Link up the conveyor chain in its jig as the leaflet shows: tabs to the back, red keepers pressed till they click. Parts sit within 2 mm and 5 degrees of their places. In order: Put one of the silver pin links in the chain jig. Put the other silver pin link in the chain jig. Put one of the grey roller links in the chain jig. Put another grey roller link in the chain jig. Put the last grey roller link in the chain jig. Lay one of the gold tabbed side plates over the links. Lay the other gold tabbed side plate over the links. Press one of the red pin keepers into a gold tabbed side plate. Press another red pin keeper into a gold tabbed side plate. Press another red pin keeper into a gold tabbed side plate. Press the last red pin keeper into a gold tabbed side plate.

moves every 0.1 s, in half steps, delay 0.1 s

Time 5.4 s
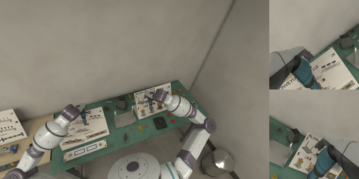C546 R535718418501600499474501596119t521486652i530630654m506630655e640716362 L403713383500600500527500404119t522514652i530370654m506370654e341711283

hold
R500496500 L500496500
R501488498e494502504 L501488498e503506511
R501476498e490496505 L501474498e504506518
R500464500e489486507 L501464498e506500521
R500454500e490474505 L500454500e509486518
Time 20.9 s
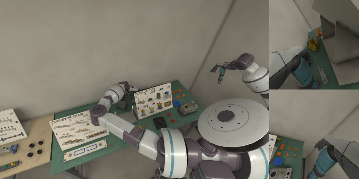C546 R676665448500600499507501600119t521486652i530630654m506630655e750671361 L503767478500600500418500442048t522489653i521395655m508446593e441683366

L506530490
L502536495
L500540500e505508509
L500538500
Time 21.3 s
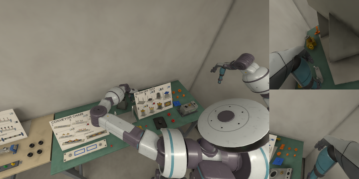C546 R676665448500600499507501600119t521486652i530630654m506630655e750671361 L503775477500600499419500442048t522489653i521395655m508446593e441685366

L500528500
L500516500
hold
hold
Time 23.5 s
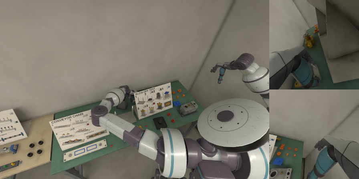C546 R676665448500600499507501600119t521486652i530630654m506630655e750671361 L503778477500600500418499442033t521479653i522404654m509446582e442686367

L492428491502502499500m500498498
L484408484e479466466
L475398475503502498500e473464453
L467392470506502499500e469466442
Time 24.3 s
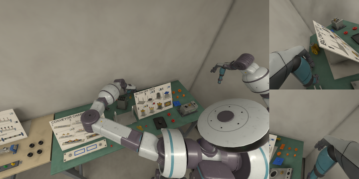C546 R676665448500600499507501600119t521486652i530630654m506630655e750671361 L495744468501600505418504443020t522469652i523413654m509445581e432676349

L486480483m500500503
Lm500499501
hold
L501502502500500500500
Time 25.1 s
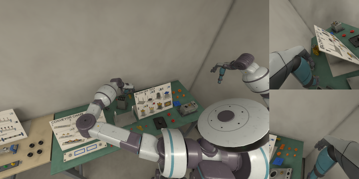C546 R676665448500600499507501600119t521486652i530630654m506630655e750671361 L491737463502600507418506443028t521475653i522409655m509446593e430675342

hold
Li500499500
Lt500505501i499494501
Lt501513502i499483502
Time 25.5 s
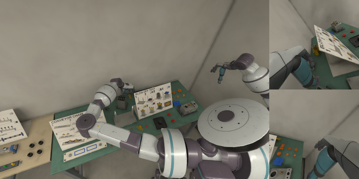C546 R676665448500600499507501600119t521486652i530630654m506630655e750671361 L491737463502600507418506443028t521475653i522408655m509446593e430675342

Lt500527502i499469500
Lt501528499i500469497
Lt501521498i501480496
Lt500515497i501492498
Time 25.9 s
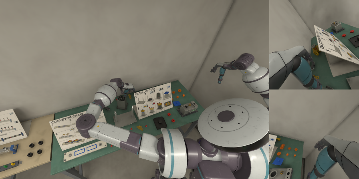C546 R676665448500600499507501600119t521486652i530630654m506630655e750671361 L490737463502600507418506443067t521499655i520379655m509446593e430675342

Li501496499
hold
hold
L489486501503500496500t500495501i500501500
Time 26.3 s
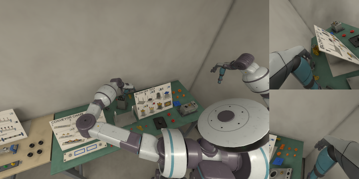C546 R676665448500600499507501600119t521486652i530630654m506630655e750671361 L491737463502600507418506443085t521513652i522371653m509446593e430675342

L475474505505498493500t500491501i499504501
L450476512511498487500t500488501i499507501
L432494522517498481500t500489500i500509501
L420514538519498480500t500489500i500510501
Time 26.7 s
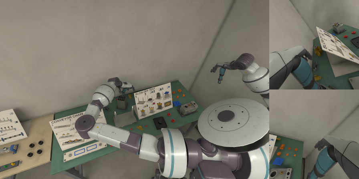C546 R676665448500600499507501600119t521486652i530630654m506630655e750671361 L484733465508599512419514443072t521503653i521377654m509446593e428675338

L418530551517498486500t500489500i500510500
R499502503 L426544560514500497500t500490500i500510500
L437554563508502507500t500490496i500511500
L454564561502504520500t501489488i500511495e523508561
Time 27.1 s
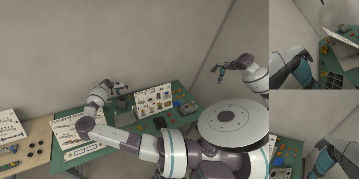C546 R676665448500600499507501600119t521486652i530630654m506630655e750671361 L469739475515596523420526445053t521491653i521390655m509446593e430679343

L466570554498504529500t502489484i501511489
L481568543495506535500t502492485i502510484
L491568533490506535500t502494490i503509485
L500566525488504536500t501493495i503509491
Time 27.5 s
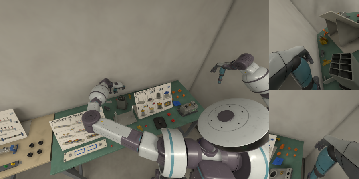C546 R676665448500600499507501600119t521486652i530630654m506630655e750671361 L462753485499598520415510448032t524477636i523405641m509446593e436680356

L504568519488504536500t500491498i502510496
L508562509490504531500t500491499i501510499e523496545
L509554504491504526500t500494500i501510500
L507538501494502517500t500496500i500505500
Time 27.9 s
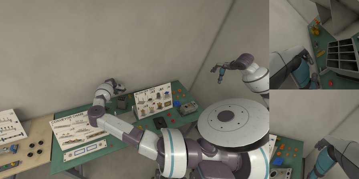C546 R676665448500600499507501600119t521486652i530630654m506630655e750671361 L461765488480597514414489451018t524469633i526416635m509446593e440681364

L506528499t500495500i501505500
L502512499499500503500t500503500i500502500
Lt500498498i501508497m500500498
Lt500501500i500501500m499500500
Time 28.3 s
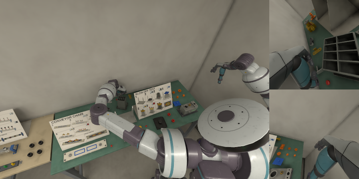C546 R676665448500600499507501600119t521486652i530630654m506630655e750671361 L462770488473596511414481452010t524464633i526422635m509446593e441681367

Lt500497500m500500501
Lt500497501
Lt500497499i500503499m500500499
Lt501492497i502508497m500501496
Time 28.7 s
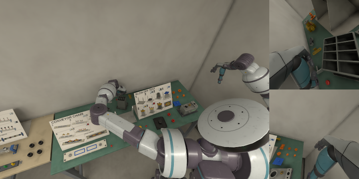C546 R676665448500600499507501600119t521486652i530630654m506630655e750671361 L462770488473596511414481452009t524463633i526424635m509446593e441681367

Lt500498500i500499500m499500500
Lm500500501
L503512496
L503534489i499498501
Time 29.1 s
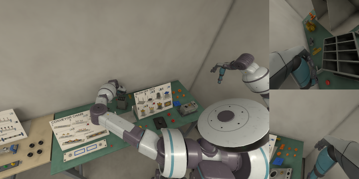C546 R676665448500600499507501600119t521486652i530630654m506630655e750671361 L462770488473596511414481452004t524459633i527424634m508446592e441681367

L502550487
L499548494
L498540501
L498538501
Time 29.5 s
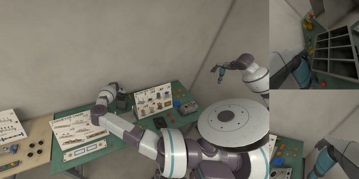C546 R676665448500600499507501600119t521486652i530630654m506630655e750671361 L462778486472596511414481452005t524460633i526423635m509446592e442684367

L498534501e507508508
L497522502
L498508501
hold
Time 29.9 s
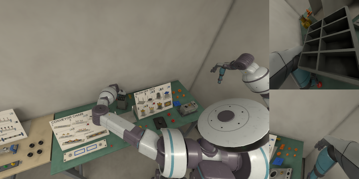C546 R676665448500600499507501600119t521486652i530630654m506630655e750671361 L462785487473596511414481452005t524460633i526423635m509446592e443686368

L500502500
hold
Lt500496500i501503500
Lt500495500i501505500
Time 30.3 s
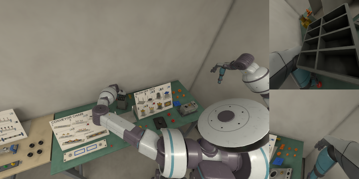C546 R676665448500600499507501600119t521486652i530630654m506630655e750671361 L462785487473596511414481452005t524459633i526424635m509446592e443686368

Lt500495500
Lt500497500i500505500
Lt500497500i500505500
Li500505500
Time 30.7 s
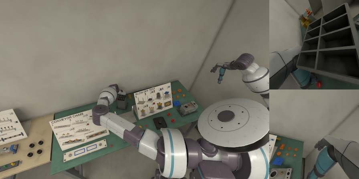C546 R676665448500600499507501600119t521486652i530630654m506630655e750671361 L462785487472595511414481452000t524455633i527429635m509446592e443686368

Lt500497500i501505500
Lt500501500i500501500
Lt500498498i500502498m500500499
Lt501495497i501505497m500500496
Lt501492496i501507496
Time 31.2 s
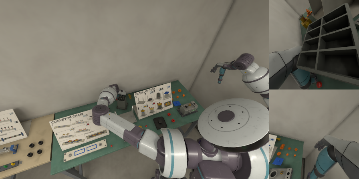C546 R676665448500600499507501600119t521486652i530630654m506630655e750671361 L462785487472595511414481452000t524454633i528433635m509446592e443686368

Lm500500496
Lt501493497m500500496
Li501507497m500500496
Lm500500496
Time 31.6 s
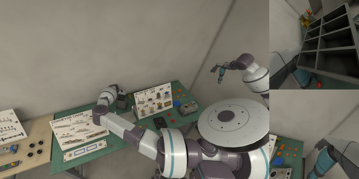C546 R676665448500600499507501600119t521486652i530630654m506630655e750671361 L462785487473596511414481452000t524452632i528434635m509445586e443686368

Lt501493497m500500496
hold
L500498500m500500496
L502488499
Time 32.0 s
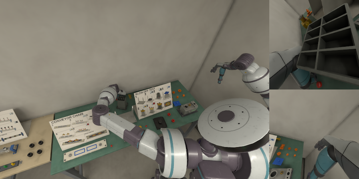C546 R676665448500600499507501600119t521486652i530630654m506630655e750671361 L462785487473596511414481452000t524453633i528434635m509445582e443686368

L502472499500502500500
L506448499500504500500m500499498
L508428498500506500500
L513406495502510499500e486466483
